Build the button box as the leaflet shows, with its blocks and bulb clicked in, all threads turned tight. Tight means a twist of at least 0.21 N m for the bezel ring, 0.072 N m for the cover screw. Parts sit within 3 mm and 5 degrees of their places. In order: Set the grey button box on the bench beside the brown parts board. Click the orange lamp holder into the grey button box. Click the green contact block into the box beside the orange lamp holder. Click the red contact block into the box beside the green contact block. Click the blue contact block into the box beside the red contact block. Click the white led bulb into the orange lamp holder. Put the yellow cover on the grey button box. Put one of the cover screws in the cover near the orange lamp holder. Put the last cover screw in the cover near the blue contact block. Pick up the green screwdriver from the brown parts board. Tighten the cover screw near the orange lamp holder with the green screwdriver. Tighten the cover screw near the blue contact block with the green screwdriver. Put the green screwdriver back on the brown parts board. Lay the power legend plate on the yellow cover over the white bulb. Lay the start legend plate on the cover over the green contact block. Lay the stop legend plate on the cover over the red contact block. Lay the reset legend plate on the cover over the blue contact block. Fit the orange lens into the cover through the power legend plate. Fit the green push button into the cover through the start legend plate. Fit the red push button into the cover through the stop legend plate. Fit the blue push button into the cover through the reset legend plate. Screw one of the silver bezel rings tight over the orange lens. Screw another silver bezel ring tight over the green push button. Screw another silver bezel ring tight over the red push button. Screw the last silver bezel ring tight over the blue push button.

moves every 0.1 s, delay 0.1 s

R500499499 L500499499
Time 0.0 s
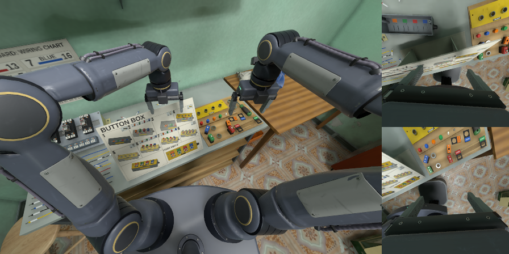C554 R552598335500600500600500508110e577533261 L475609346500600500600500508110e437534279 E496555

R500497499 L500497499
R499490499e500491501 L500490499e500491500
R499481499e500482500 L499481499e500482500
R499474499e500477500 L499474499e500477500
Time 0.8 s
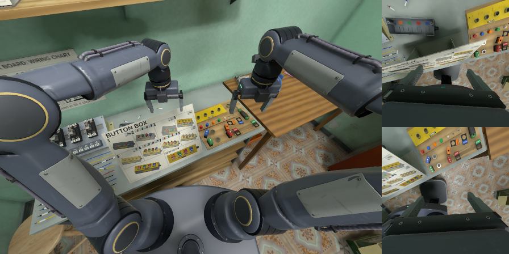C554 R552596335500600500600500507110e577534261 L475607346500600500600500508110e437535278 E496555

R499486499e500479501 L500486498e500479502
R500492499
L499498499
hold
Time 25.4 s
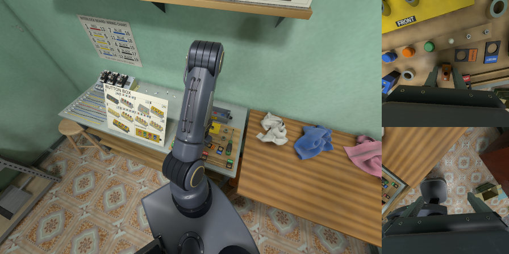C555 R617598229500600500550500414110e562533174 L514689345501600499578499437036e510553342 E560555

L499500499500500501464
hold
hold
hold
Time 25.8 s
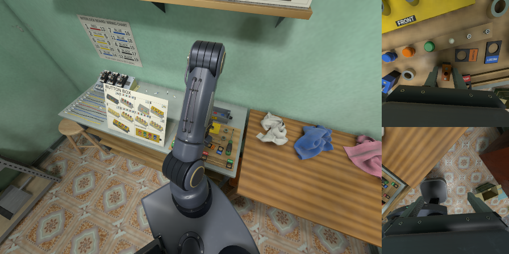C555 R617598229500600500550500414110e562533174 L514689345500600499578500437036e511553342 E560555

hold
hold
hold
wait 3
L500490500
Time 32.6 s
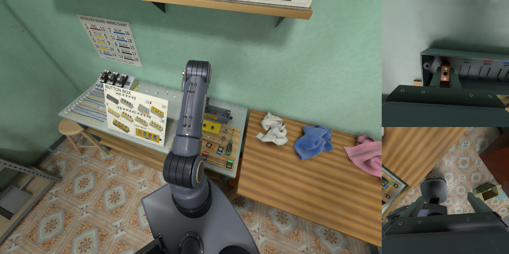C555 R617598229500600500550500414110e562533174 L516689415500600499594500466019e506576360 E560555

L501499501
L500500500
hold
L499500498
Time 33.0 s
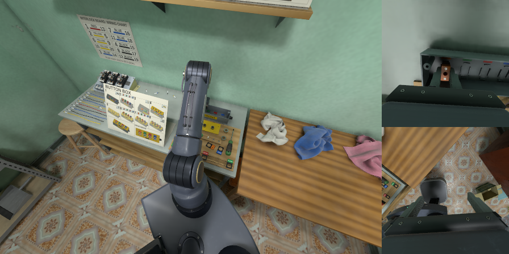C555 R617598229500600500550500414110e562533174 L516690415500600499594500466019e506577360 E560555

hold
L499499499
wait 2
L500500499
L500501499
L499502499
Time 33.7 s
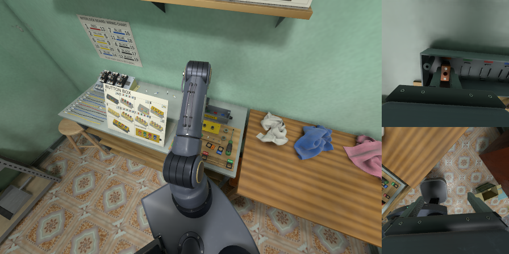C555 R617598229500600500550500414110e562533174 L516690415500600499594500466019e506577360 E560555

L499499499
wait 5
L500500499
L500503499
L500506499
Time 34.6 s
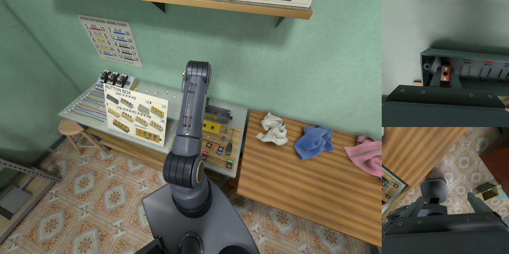C555 R617598229500600500550500414110e562533174 L516690415500600499594500466019e506577360 E560555

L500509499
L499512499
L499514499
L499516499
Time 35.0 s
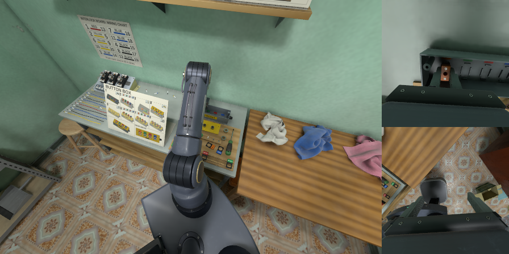C555 R617598230500600500550500414110e562533175 L516690416500600499594500466019e506578361 E560555

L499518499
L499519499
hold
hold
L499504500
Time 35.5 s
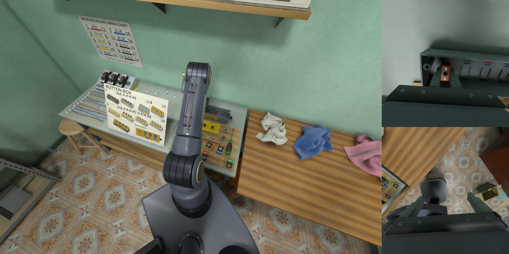C555 R617598230500600500550500414110e562533176 L516690417500600499594500466019e506578362 E560555

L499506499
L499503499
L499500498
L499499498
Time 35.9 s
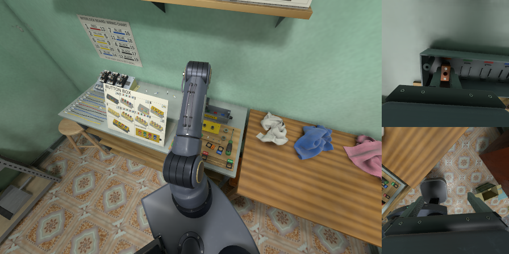C555 R617598229500600500550500414110e562533174 L516690416500600499594500466019e506577361 E560555

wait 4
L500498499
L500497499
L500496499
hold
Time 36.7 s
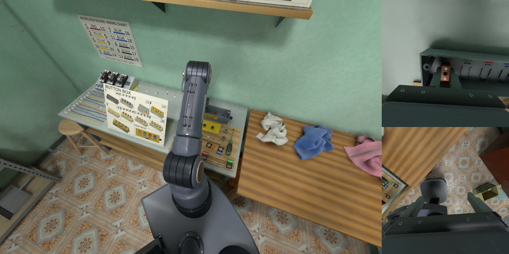C555 R617598229500600500550500414110e562533174 L516690415500600499594500466019e506577360 E560555

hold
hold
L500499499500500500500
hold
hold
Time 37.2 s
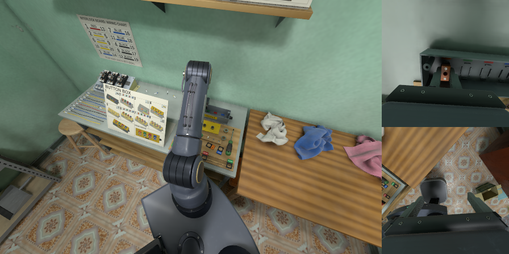C555 R617598229500600500550500414110e562533174 L516690415499600499594501466019e506577360 E560555

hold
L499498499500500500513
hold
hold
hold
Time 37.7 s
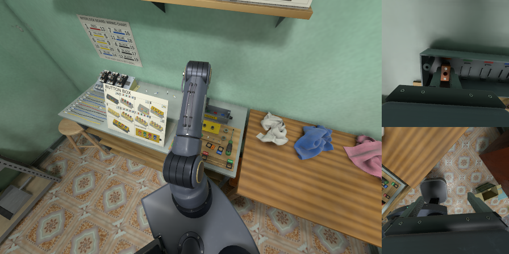C555 R617598229500600500550500414110e561533174 L516690415500600499594500467019e506577360 E560555

hold
hold
hold
hold
L500489499
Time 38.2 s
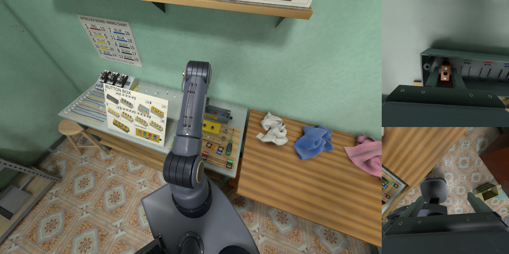C555 R617598229500600500550500414110e562533174 L516690415500600499594500467032e506577360 E560555

L500477499500501499500
L499462499
L499453497500499500500
L498448491500491500500
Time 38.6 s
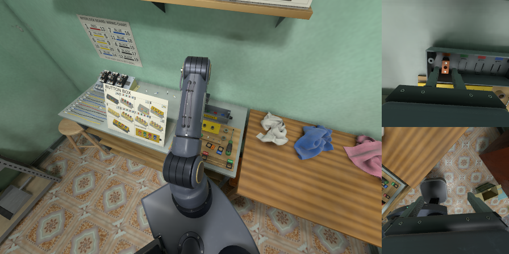C555 R617598229500600500550500414110e562533174 L516679415500600499594499466032e505571358 E560555

L496451482500482500500
L493465473500472500500
L491480467500465500504
L490492463500460501500
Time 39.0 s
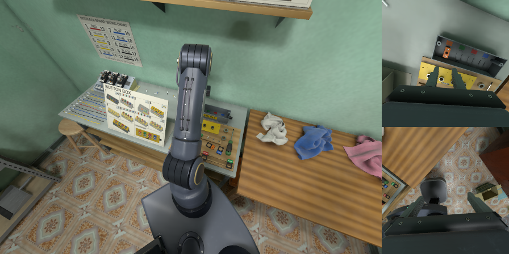C555 R617598229500600500550500414110e562533174 L514662408501600500600499495032e503557348 E560555

L489497460500456501500
L489499458499454500500
L488499457499454500500
L486499457500453500500
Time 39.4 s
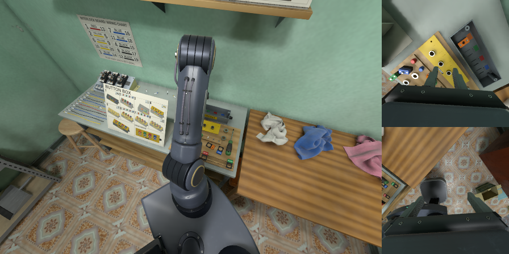C555 R617598229500600500550500414110e562533174 L510661391500600500584500554036e503547338 E560555

L483500458500452500500
L480499461500452500500
L478499463499453500500
L475499464499452501500
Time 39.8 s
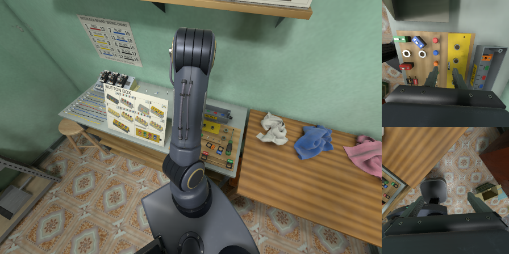C555 R617598229500600500550500414110e562533174 L504661377501600500539500592036e501540329 E560555

L472500466500452501500
L469499468500452500500
L466499469500452500500
L467500470500454500500
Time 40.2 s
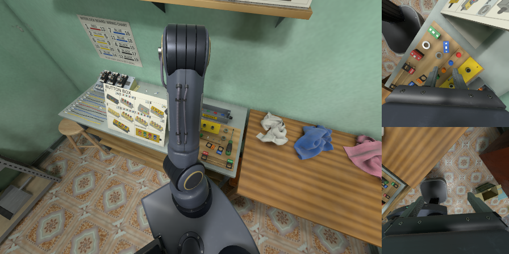C555 R617598229500600500550500414110e562533174 L493661363500600500473500596036e497536322 E560555

L469501472500456501500
L471506474499460501500
L473512476499463500500
L480521483500473500500
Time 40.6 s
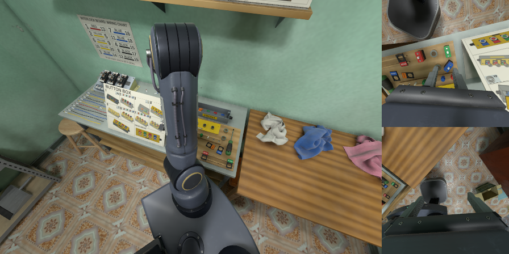C555 R617598229500600500550500414110e562533175 L479663350500600499417501556036e492534317 E560555

L487528489500483500500
L493529494500492501500
L497524497
L500513498500499500500
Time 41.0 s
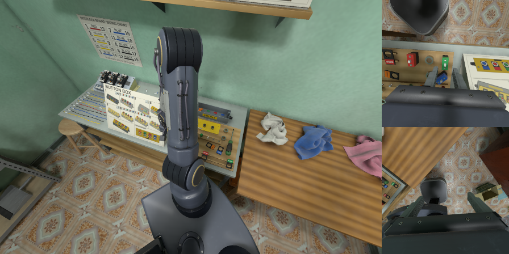C555 R617598229500600500550500414110e562533174 L474672346500600500407500536036e493540329 E560555

L500505499
hold
hold
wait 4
L499500500
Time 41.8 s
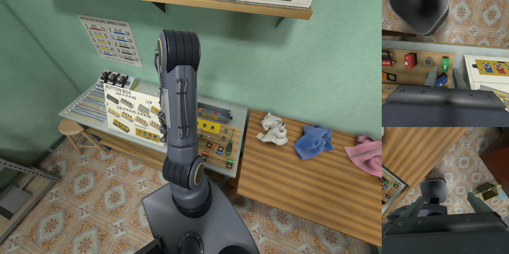C555 R617598229500600500550500414110e562533174 L474676346500600499406500535036e492542333 E560555

hold
hold
hold
L500506499
L500513499500499500500
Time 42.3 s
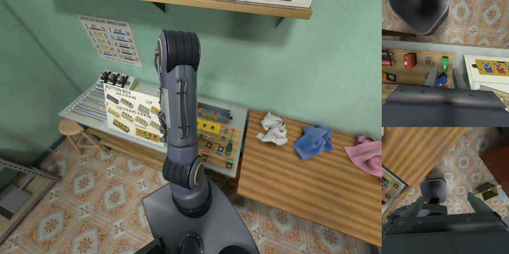C555 R617598229500600500550500414110e562533174 L474676346500600500406500535036e492543333 E560555

L499519499
L500522499500499500500
L500520499
L500515499
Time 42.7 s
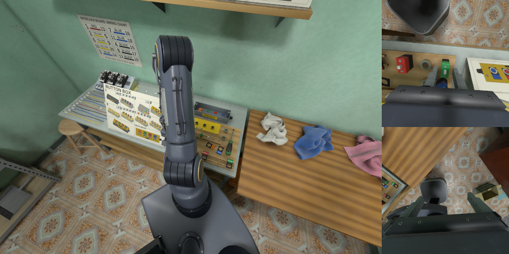C555 R617598229500600500550500414110e562533174 L474685346500600499406500534036e488548340 E560555

L500508499
L500502499
hold
L499499499501500500464
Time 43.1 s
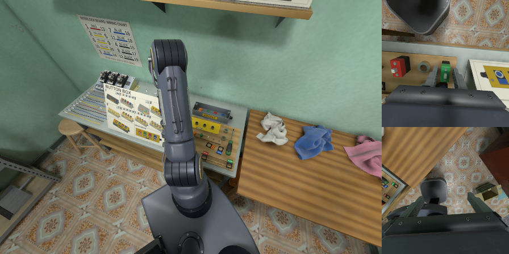C555 R617598229500600500550500414110e562533174 L474688346500600499406500534036e484551343 E560555

hold
hold
hold
hold
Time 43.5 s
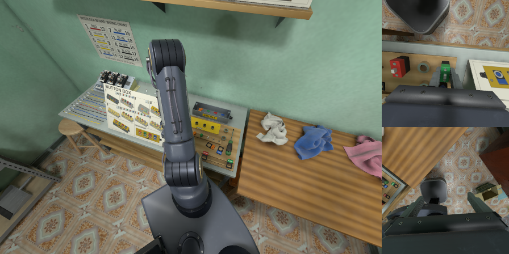C555 R617598229500600500550500414110e562533174 L474688346500600500406500534022e483551342 E560555

hold
hold
L500499499
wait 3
L500491499
L500480500
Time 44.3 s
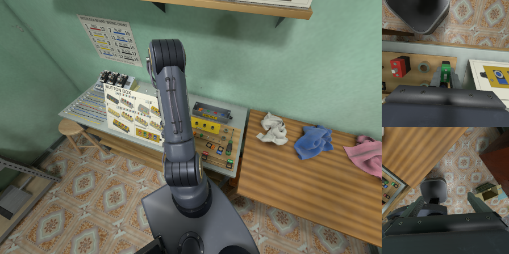C555 R617598229500600500550500414110e562533174 L474688346500600500406500534019e483551342 E560555

L500464501
L501454501500502500500e519466455
L507451506500510500500e500466446
L511457513499520500500e483474449
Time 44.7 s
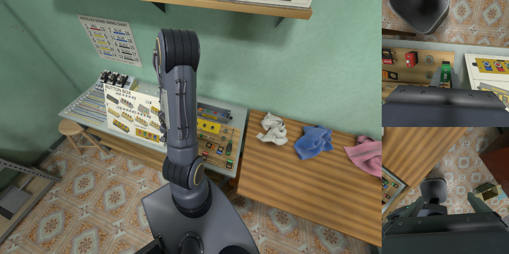C555 R617598229500600500550500414110e562533174 L474675347500600500406500535019e491541331 E560555

L515471520499529500500
L519484525500535501500
L524494529500540500500
L526498531500543500500
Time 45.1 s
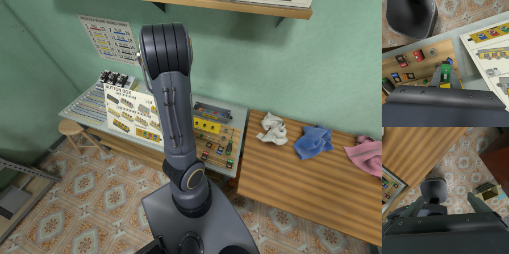C555 R617598229500600500550500414110e562533175 L482662356500600500431500572019e488534318 E560555

L527500532500545499500
L527500532501545499500
L528499533501546499500
L527499532500546499500
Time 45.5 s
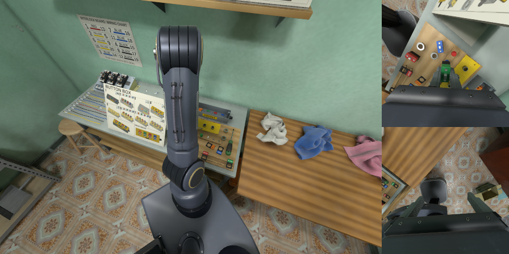C555 R617598229500600500550500414110e562533174 L493662369500600500488500599019e493538325 E560555

L527499532500546500500
L528500532500546500500
L528499532501547499500
L527499532501546499500
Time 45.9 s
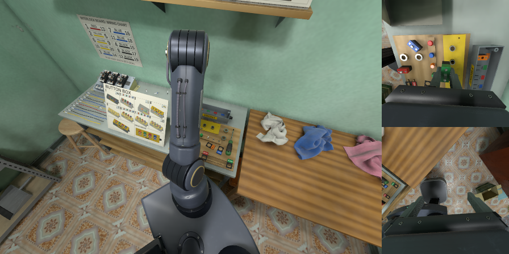C555 R617598229500600500550500414110e562533174 L505662383500600499552501586019e498542332 E560555

L527499532500546499500
L527500532500545500500
L526500531501545500500
L526500530501544499500
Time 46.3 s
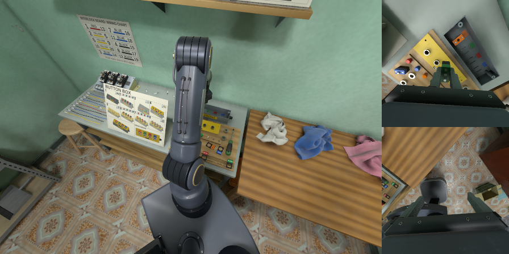C555 R617598229500600500550500414110e562533174 L516662396500600499593500536019e501549340 E560555

L523502528500540499500
L522507526500537500500
L518517521501531500500
L513526515501522500500
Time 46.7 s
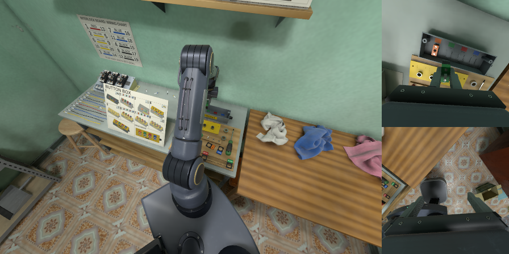C555 R617598229500600500550500414110e562533174 L526664408500600499598500481019e504557348 E560555

L506526507500512500500
L502519502
L500509499501501499500
hold
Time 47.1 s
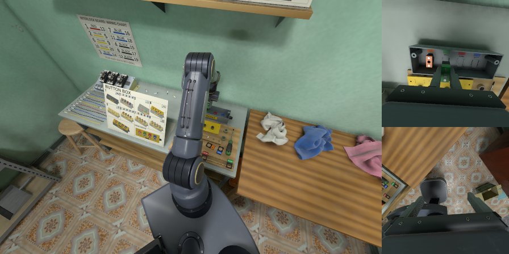C555 R617598229500600500550500414110e561533174 L529674411500600499594500466019e507566354 E560555

hold
hold
hold
L499499499
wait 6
L499506498
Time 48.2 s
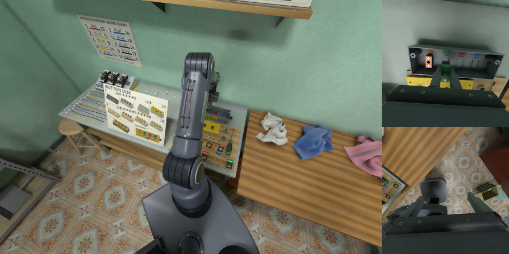C555 R617598229500600500550500414110e562533174 L529674411500600500594499466019e506566354 E560555

L500513498
L500521498
L500523499
L499521498
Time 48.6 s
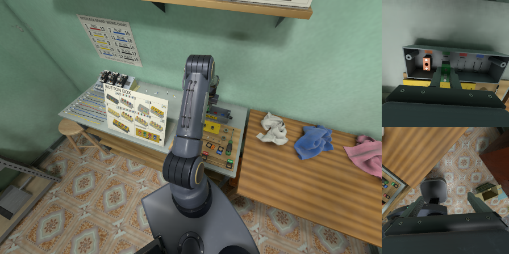C555 R617598229500600500550500414110e562533174 L529681410500600500594500466019e507569356 E560555

L499515498
L499508499
L500504499
L500501499
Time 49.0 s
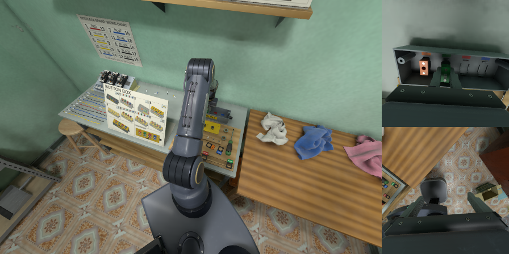C555 R617598229500600500550500414110e561533174 L529686410500600500594499466019e508573358 E560555

L500501499
L500502499
L500503499
L500503499
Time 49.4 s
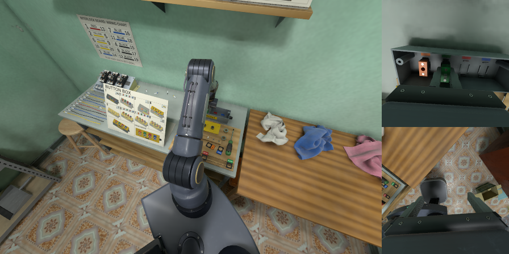C555 R617598229500600500550500414110e562533174 L529687410500600500594500466019e508573358 E560555

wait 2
L500502499
L500501500
hold
L499500501
L499500500
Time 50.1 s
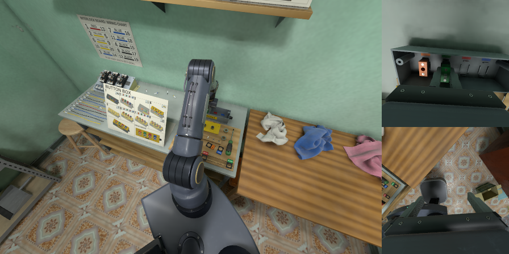C555 R617598229500600500550500414110e562533174 L529687410500600499594500466019e509574359 E560555

L498500499
hold
L499498497
L499499497
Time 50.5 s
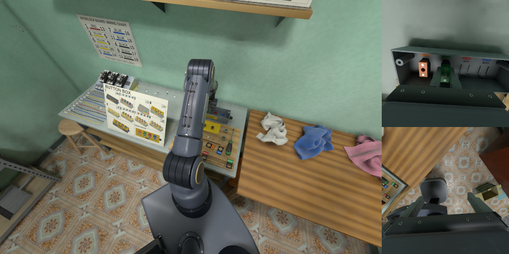C555 R617598229500600500550500414110e561533174 L529688410501600500594499466019e508574358 E560555

L500500497
L501500498
L501501499
L501500500
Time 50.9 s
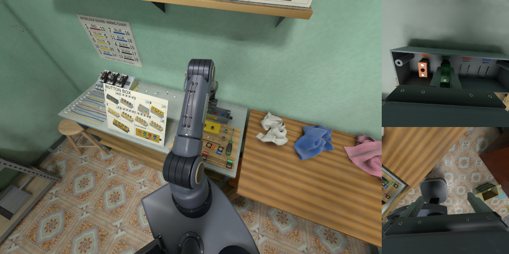C555 R617598229500600500550500414110e561533174 L529688410500600500594500466019e508574358 E560555

L501500501
L500500500
hold
L499501499
hold
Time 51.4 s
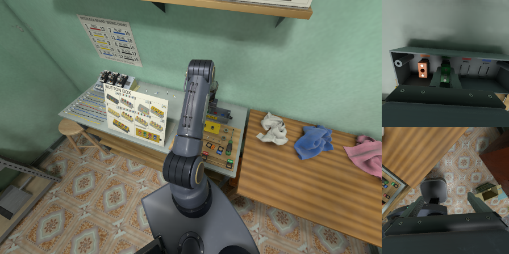C555 R617598229500600500550500414110e562533174 L529688410500600500594500466019e509574359 E560555

hold
L499502499
L499505499
L499508499
L499511499
L499514499
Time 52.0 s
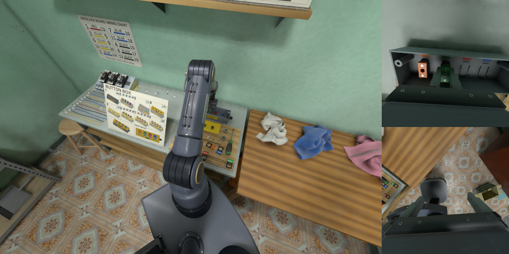C555 R617598229500600500550500414110e562533175 L529688411501600500594500466019e509575359 E560555

L500515499
L500517499
L500519499
hold
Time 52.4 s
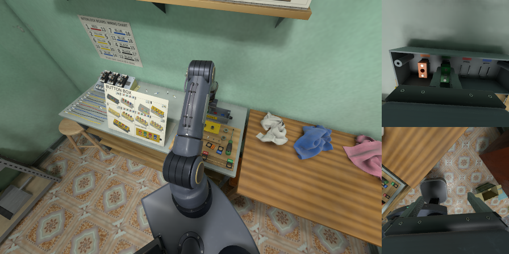C555 R617598230500600500550500414110e562533176 L529689412500600500594500466019e509575360 E560555

hold
hold
L500504501
L500506500
L500503499
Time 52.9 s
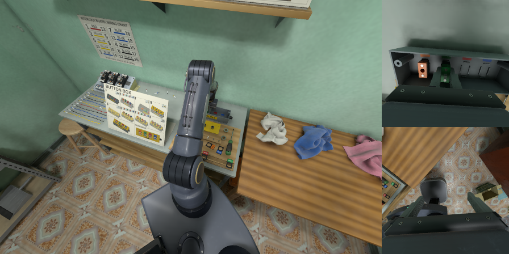C555 R617598229500600500550500414110e562533175 L529688411500600500594500466019e509575359 E560555

L499500498
L499499498
hold
hold
L499498498
